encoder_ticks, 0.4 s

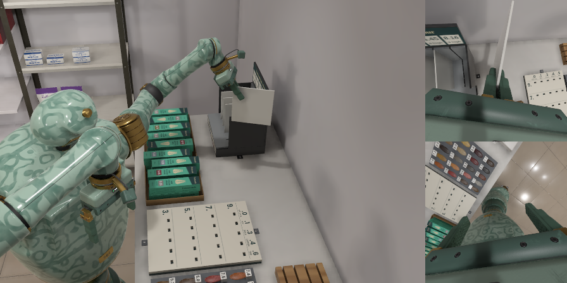R joints 139 30 -85 106 -94 129 -144, 333 -100 406, 0 0 -100, 0 -100 0, 110. L joints 120 123 -68 105 128 -120 42, 225 669 317, 53 21 -82, 38 -93 1, 4. Torso joints 331. Base. Camera 891 -559 1140, -43 68 -60, 84 54 1
3626,2387,1081,3251,982,3518,412,110,3411,3444,1272,3238,3507,679,2523,4,331,0,0,2048

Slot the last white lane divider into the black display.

3625,2386,1080,3250,982,3517,411,110,3411,3514,1329,3153,3448,626,2528,0,332,0,0,2048
